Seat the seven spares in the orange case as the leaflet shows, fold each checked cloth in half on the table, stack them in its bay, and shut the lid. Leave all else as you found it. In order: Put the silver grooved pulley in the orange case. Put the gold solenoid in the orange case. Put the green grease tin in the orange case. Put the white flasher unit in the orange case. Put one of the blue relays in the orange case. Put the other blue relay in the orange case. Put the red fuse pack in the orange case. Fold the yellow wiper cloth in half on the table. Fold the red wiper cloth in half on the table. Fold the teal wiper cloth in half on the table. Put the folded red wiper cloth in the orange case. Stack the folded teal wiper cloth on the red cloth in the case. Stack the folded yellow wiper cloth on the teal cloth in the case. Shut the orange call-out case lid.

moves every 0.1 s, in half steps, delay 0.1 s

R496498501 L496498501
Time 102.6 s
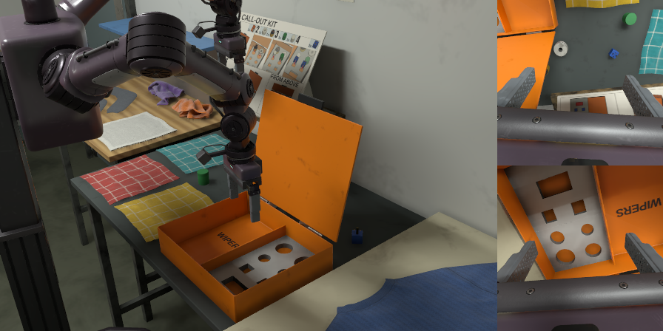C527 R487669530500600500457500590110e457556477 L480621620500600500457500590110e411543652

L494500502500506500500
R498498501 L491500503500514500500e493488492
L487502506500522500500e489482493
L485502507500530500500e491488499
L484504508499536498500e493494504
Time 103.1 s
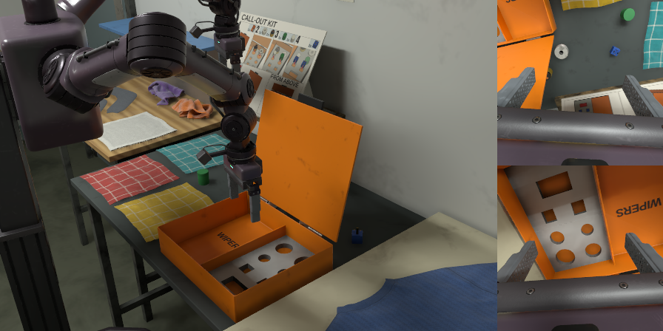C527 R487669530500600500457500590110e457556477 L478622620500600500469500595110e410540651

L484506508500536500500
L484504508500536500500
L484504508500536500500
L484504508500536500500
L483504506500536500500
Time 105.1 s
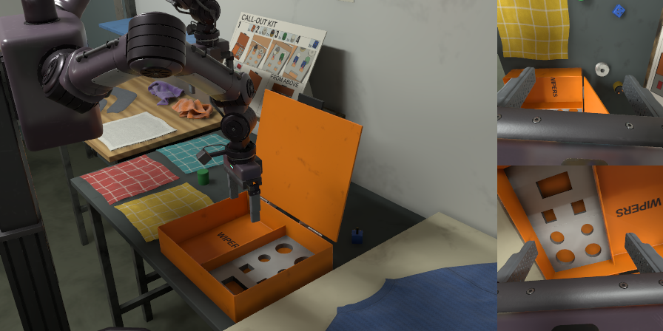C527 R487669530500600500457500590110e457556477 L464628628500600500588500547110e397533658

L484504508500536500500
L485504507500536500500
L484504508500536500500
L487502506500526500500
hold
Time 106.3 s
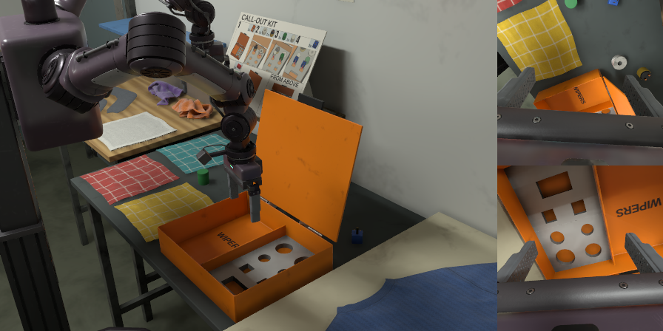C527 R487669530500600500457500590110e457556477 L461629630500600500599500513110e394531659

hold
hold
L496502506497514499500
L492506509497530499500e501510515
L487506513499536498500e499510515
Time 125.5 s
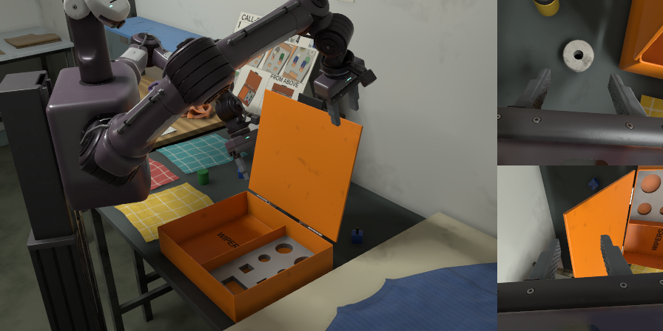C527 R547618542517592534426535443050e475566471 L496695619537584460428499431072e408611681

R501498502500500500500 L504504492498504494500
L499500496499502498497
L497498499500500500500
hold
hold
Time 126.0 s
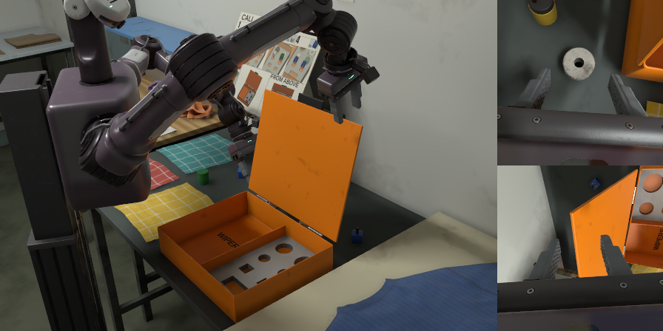C527 R548618543517593534425534443050e476566474 L498697617538582457425500433072e409613681

hold
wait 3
R499500496 L501498496
hold
hold
R497498497
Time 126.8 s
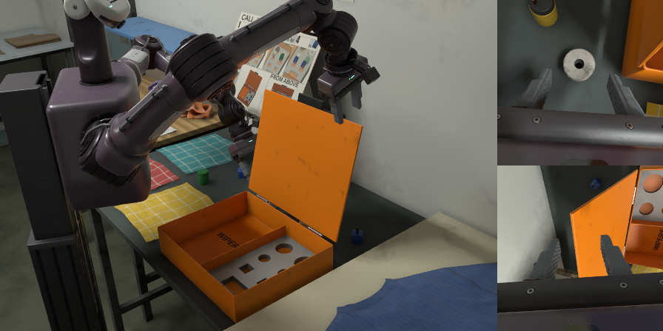C527 R549618543517593534425534443050e476566474 L498697617538582457426500433069e409612681

hold
L499500496
L502508493
L509520489
L513530483
L515536480
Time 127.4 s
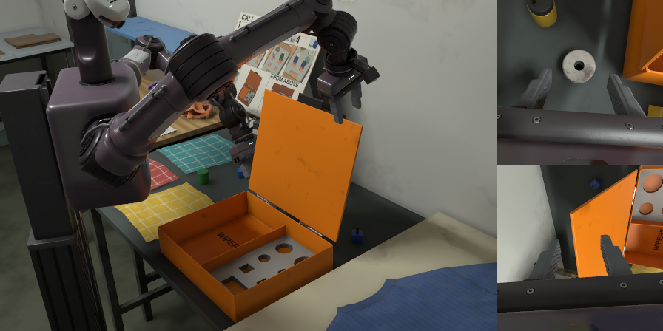C527 R548618543517593534425534443050e476566474 L499699616538582457426500433069e412613680

L513536483
L511532484
L510526486
L509522489
L504516492
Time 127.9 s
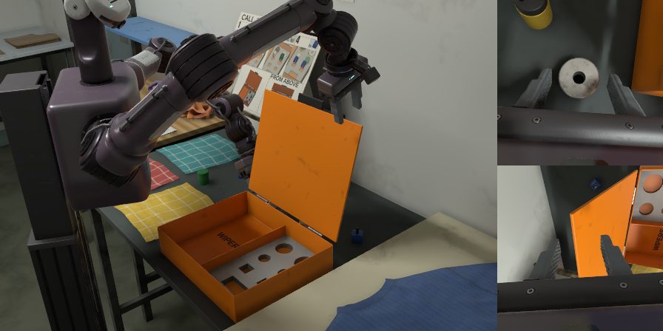C527 R549618543517593534425534443050e476566474 L503709612538582457425500433069e421615678

L503508495
L501504497
L499500498
hold
L497498499500500500496
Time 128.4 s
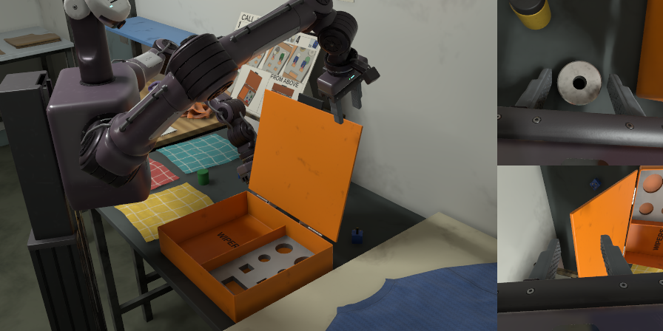C527 R549618543517593534425534443050e476566474 L504711610538582457426500433069e424616678

hold
hold
L497498499500500500496
hold
L499498498500500500496
hold
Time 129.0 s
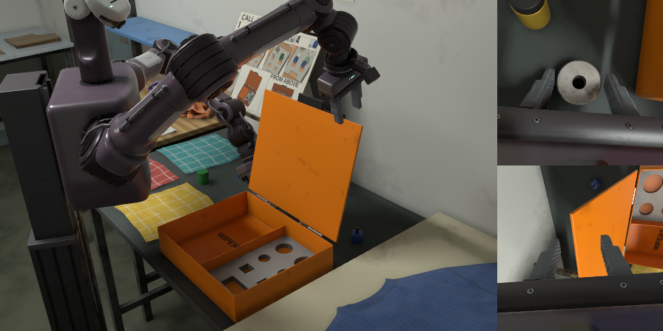C527 R549618543517593534425534443050e476566474 L504711610538582457426500433062e424616678

L500498500500500500496
L497498499
L497498499500500500496
hold
L497498499500500500496
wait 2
L494486502
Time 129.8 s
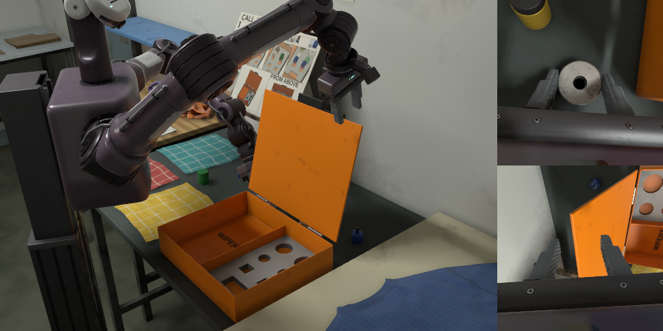C527 R549618543517593534425534443050e476566474 L504711611538582457426500433053e424616678

L490472508
L487458517501500497500
L479454524499502498500
L472456530496502493500
L467460532491502491500
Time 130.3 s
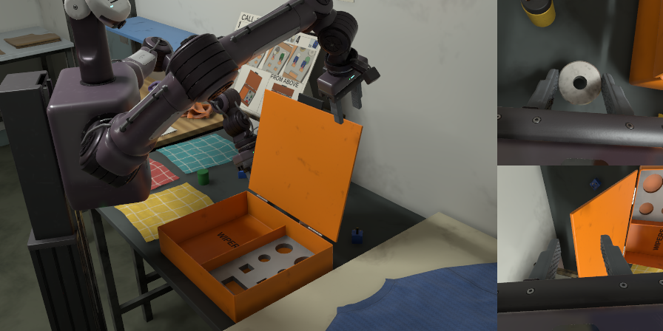C527 R549618543517593534425534443050e476566473 L500703615539581457425500434053e416614680

L456466521496506495500
L448466503503512501500
L442462477510516505500
L438460460516520509500
L435458450516522511500
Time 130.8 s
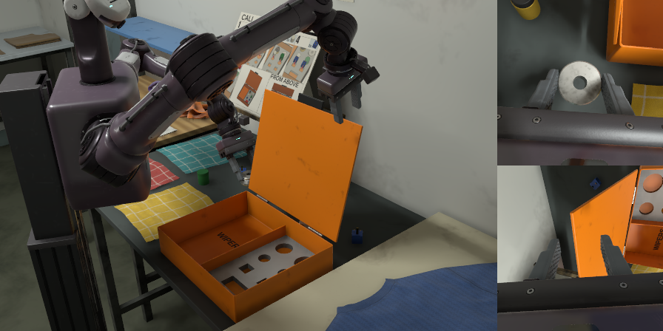C527 R549618543517593534425534443050e476566474 L487694617535582455419502441053e399615681

L435458446517522513500
L447462442517520513500e552466499
L463468439516518509500
L485476431510510505500
L508486423503500501500
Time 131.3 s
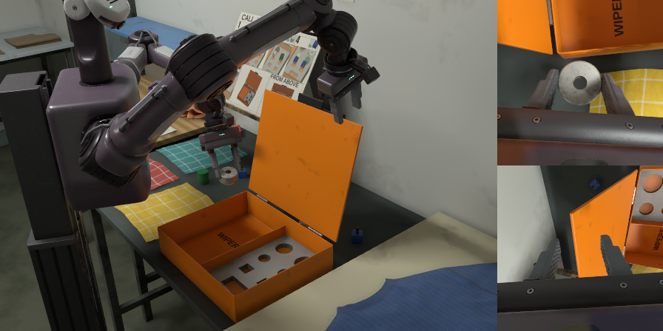C527 R549618543517593534425534443050e476566474 L474684602519591463410501457053e408609680

L523492418498496501500
L533494417498494501500
L538498420499492498500e604476452
L540502423499488498500e595480449
L542504429497478497500e583490447
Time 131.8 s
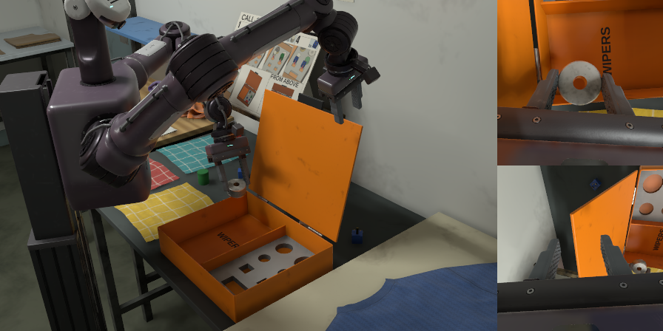C527 R549618543517593534425534443050e476566474 L482684580520591464412500452053e435601671

L544508435497468497500
L544510437496464495500
L545512439496462495500
L545512441497462497500
L544512441499464496500
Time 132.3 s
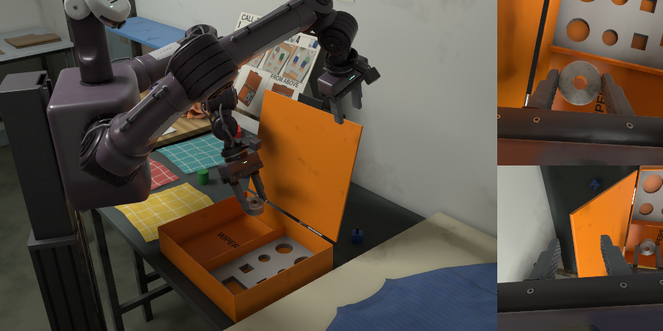C527 R549618543517593534425534443050e476566474 L494688561533589470431501427053e457601654

L541512440499464496500
L540512442496464495500
L535514446496464495500
L530516452498464494500e534518413
L523520454497464492500e527516411
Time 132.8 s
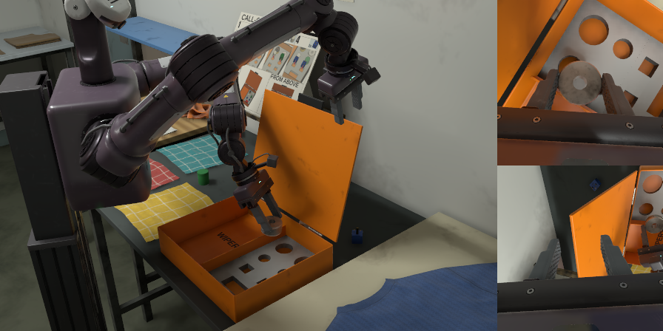C527 R549618543517593534425534443050e476566473 L505692545544588481460501409053e471605630

L516522459499464490500
L511524463498464488500
L509522463498466488500
L505516471497474492500
L502510480498482494500
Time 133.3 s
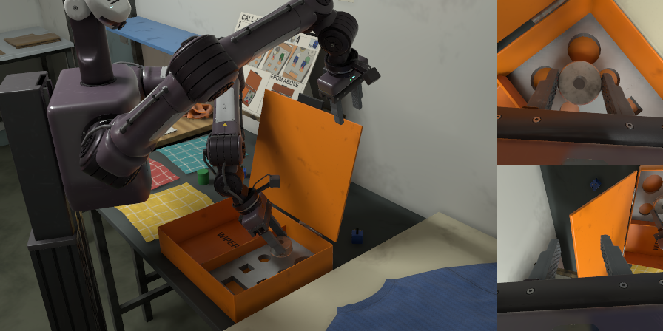C527 R549618542517593534425534443050e476566474 L509699533556583496491501400053e476611606

L500504494499490496500
L498498501
hold
hold
hold
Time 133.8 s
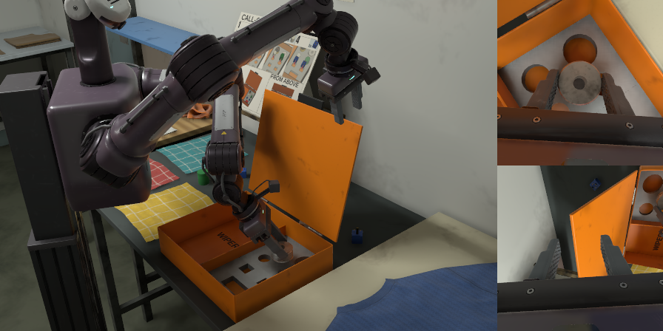C527 R549618543517593534425534443050e476566474 L510701532557582499498500400053e476614599

hold
hold
L497496503
hold
L497496503
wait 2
L507498502
L518502503
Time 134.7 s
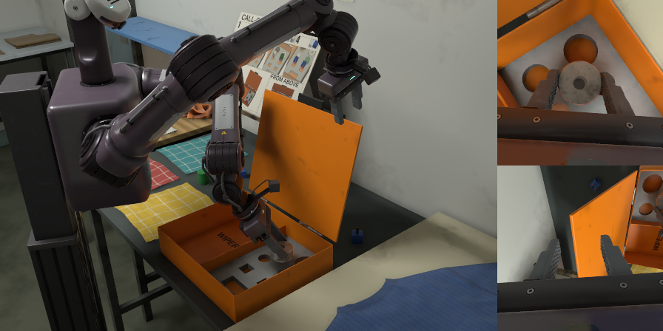C527 R549618543517593534425534443050e476566474 L510701532557582499498500400053e476614600

L528506503
L534508501
L536508501
L534508499
L530508501
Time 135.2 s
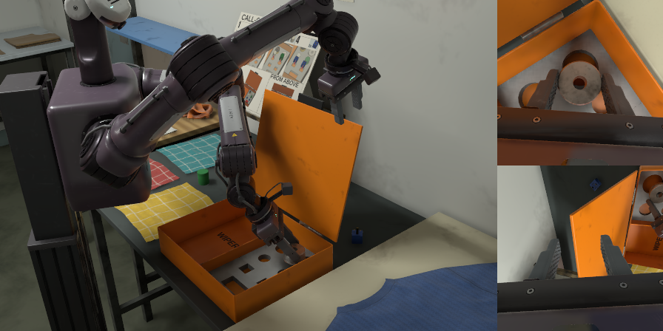C527 R549618543517593534425534443050e476566474 L519703532557582499498501400053e476615600

L524508503
L513504502
L503502501
L496500501
hold
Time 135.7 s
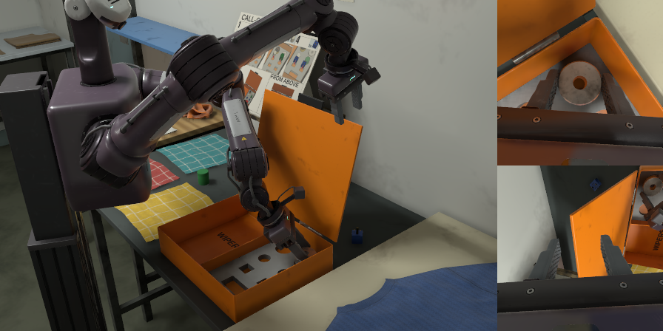C527 R549618543517593534425534443050e476566474 L524706532557582499497500400053e476617599

hold
hold
L496498501498498501500
L496502501
L496504501
L496504501
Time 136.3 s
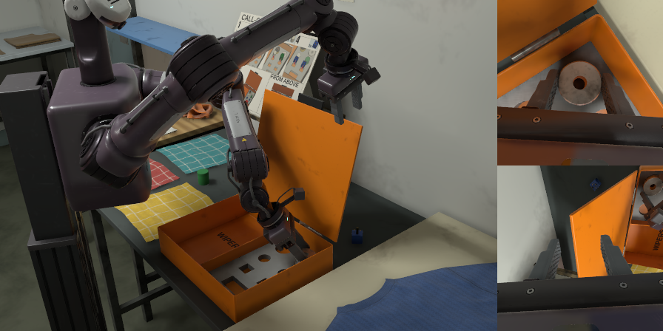C527 R549618543517593534425534443050e476566474 L524707532557582499498500400053e476617599

L496504501
L498504501
L498504501
L496504501
L496504501
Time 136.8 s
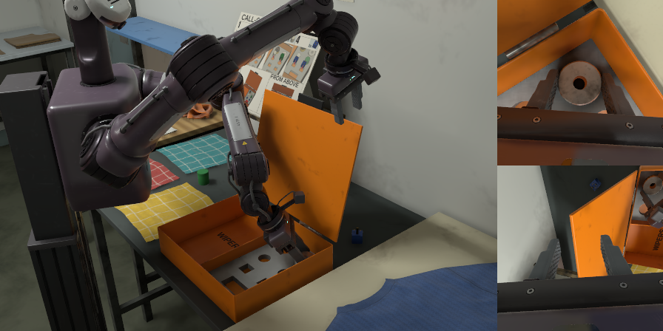C527 R549618543517593534425534443050e476566474 L524709532557582499498500400053e475618599

L496502501
hold
hold
L498498501500500500510
L499498503499500498507
hold
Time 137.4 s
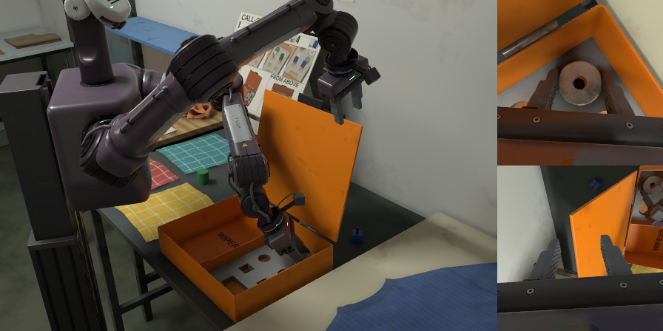C527 R549618543517593534425534443050e476566474 L524710532557582499498500400053e475619599

L496498501500500500500
L496500501
hold
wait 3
L494490502
L490478501
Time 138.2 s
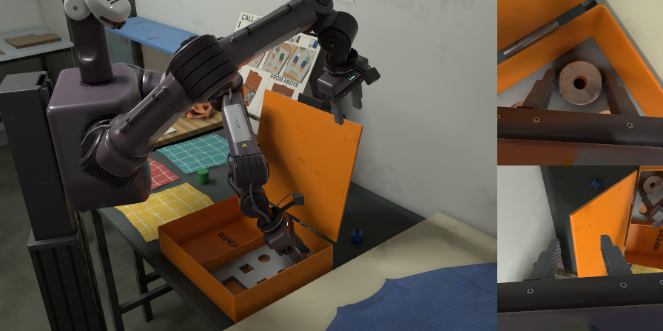C527 R549618543517593534425534443050e476566474 L524710532557582499498500400060e475619599

L483468506
L475464513501504502500
L465462520501516504500
L456464527501528508500
L452468533501534508500
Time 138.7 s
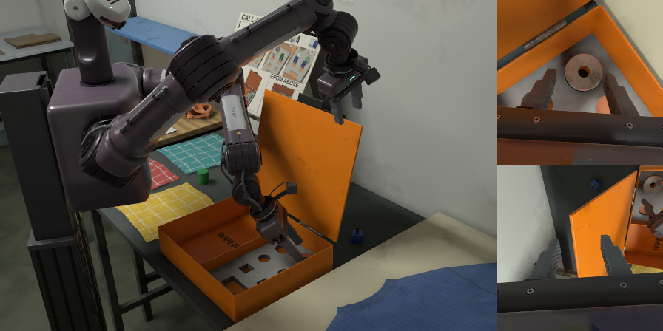C527 R549618542517593534425534443050e476566474 L519703534556583496493500400060e476614605

L449468536501534508500
L448470539503534509500e484466573
L448474541503534509500e479466570
L450480546503534508500
L453482554504534507500
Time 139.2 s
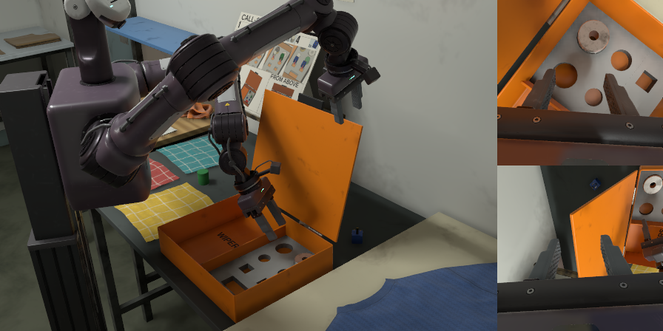C527 R549618543517593534425534443050e476566473 L506694544545587481462500408060e473604625

L454484558506534506500
L454488558506534506500
L454488558504532507500
L455488559504532507500
L455488559506534506500
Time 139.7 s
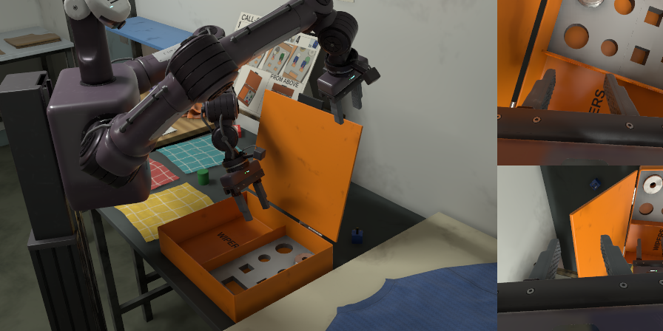C527 R549618543517593534425534443050e476566474 L493691560532591473434501425060e462600647

L455490559506534506500
R498502501 L455490561506534506500
R499508503 L455488566504532507500e434492554
R500512506 L458488571501522504500e422496556
R501514508 L460490577500512500500
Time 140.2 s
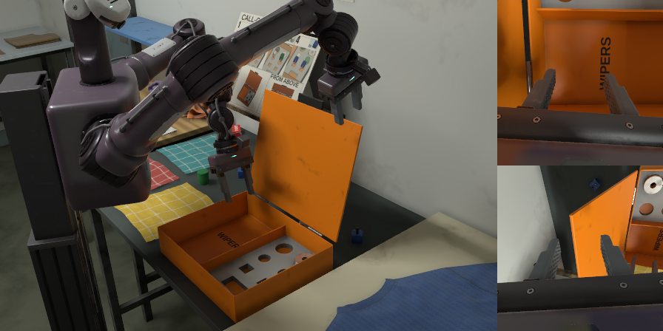C527 R549619543517593534425534443050e476566473 L482688577518594469414500449060e445597664

R501516508501500502500 L460492583497508499500
R500516506 L463492584497506499500
R502516506 L471494577497506497500
R502516506 L483498569495504497500
R501514504 L504506558494490496500
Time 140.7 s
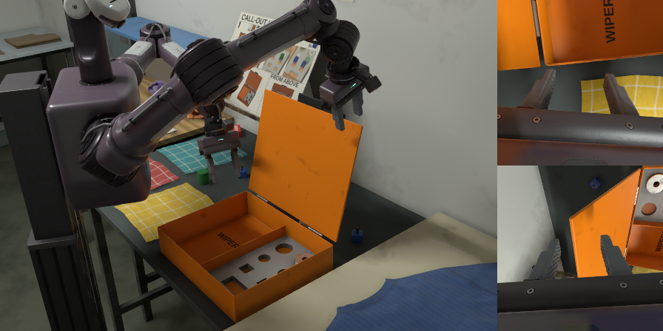C527 R550624545516593534425534443050e478568474 L472685599517592466410500457060e415604679

R503514503500500500497 L526514546494474494500
R503514503 L542520537492468494500
R501514504 L553522531491466492500
R501512504502502499491 L556522528492466490500
R499510503502502499488 L554522528492466490500
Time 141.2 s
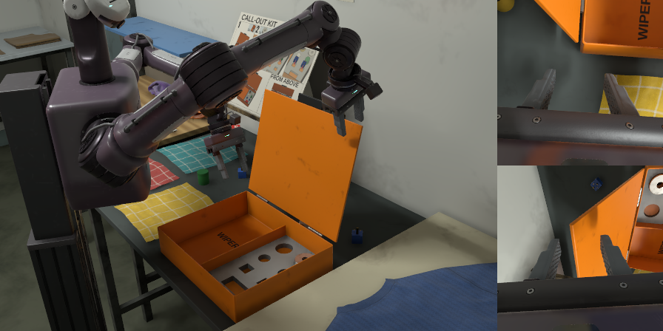C527 R551628547516593534425534443047e480570475 L480690611529588463421501439060e403611681

R498510501500500500500 L554522528491468491500
R498508501500498500497 L552520529491470492500
R500506500 L542516524494474494500
R500504500 L528510514496482495500
L513504506497490497500
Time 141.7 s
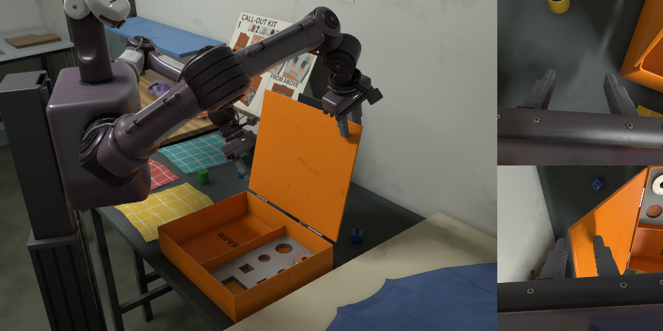C527 R551631548516593534425534443032e481571475 L495696619545583467442500419060e404613681

hold
hold
hold
hold
hold
L499498496
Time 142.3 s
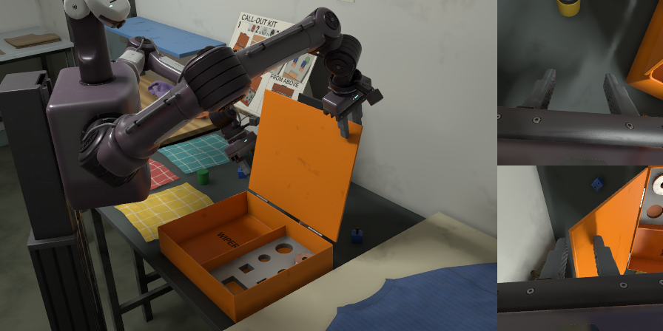C527 R552631548516593534425534443032e481572475 L497696620548582468445499416060e404614681

hold
L499500496
hold
hold
L497498499
R494498496
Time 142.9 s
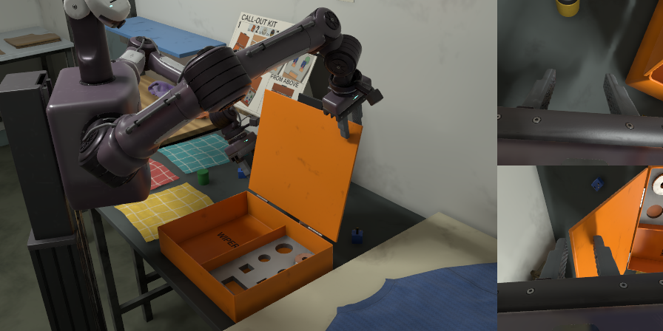C527 R552631548516593534425534443032e481572475 L497697620548582468445499416060e405614681

R491498492499502498500
R491496491
R491496491
R491496491
R491496491
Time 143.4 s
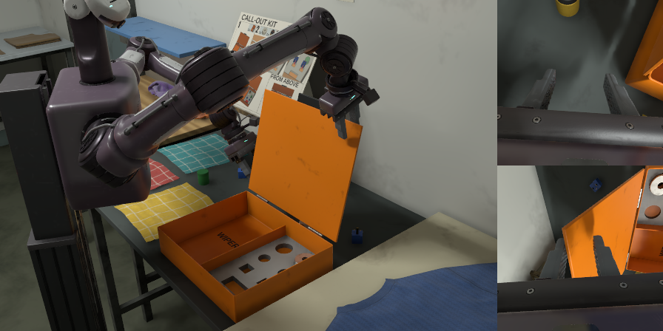C527 R550630547517593534425534444032e480571473 L497697620548582468445499416060e405614681

R488496489e494496494
R488496489e494496494
R488498489e496500493
R489498491
R489498491500500500500
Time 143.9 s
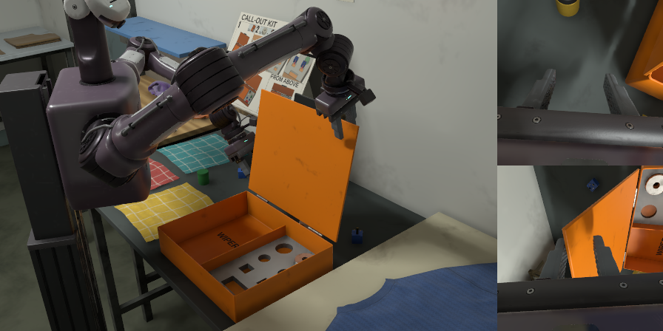C527 R547630545517592534425535444032e478571470 L497697620548582468445499416060e405614681

R489498491
R489498491502500499500
hold
hold
hold
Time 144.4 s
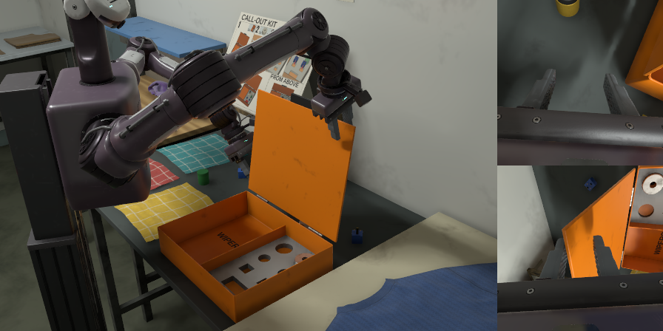C527 R546629543517592535425535444032e477571467 L497697620548582468445499416060e405614681

R493498492
R487496487
R479494482499500498500
R473494475 L499498498
R468496475502500499500 L508502493502496499500
R468498475502500499500 L520506489502492499500
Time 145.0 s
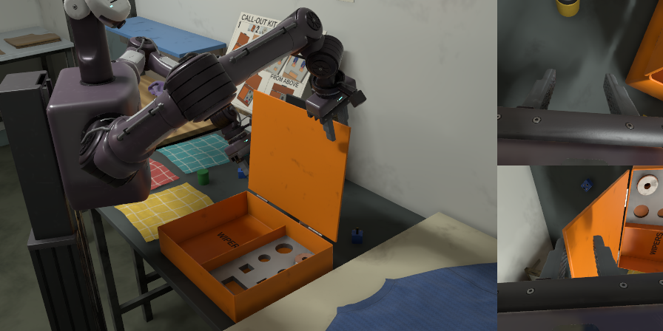C527 R542629540518592534425536444032e475571463 L497697620548582468445499416060e405614681

R471500476 L530510484500488500500
R472500478501500497500 L539512483499486498500
R471500476 L540514480499486498500
R469500477 L540512480502484499500
R469502477e482506477 L538512481502484499500
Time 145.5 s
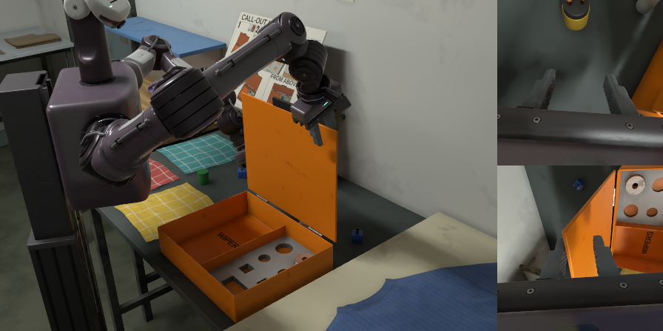C527 R534629534520591536426538445032e470574453 L506700616551582474455500411060e417613679

R472502478502500499500e481506475 L539512483500484500500e561498482
R475502483 L529510486500488500500e547498482
R483502487 L520506489501492497500e534500487
R489502493 L509504495
L502500499500498500500
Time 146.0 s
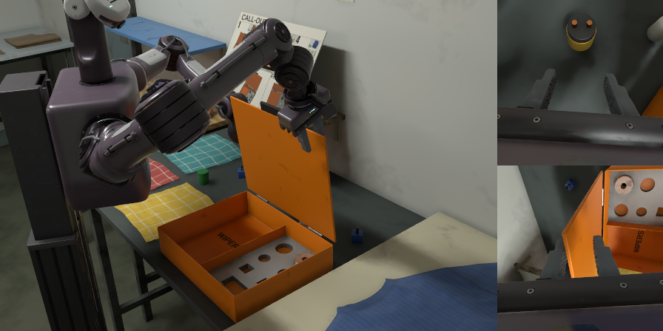C527 R528629529520591536426539445032e465577447 L515703611554582481466501406060e430613675

hold
L498498501
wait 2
L499498503
R498498501 L497498503
hold
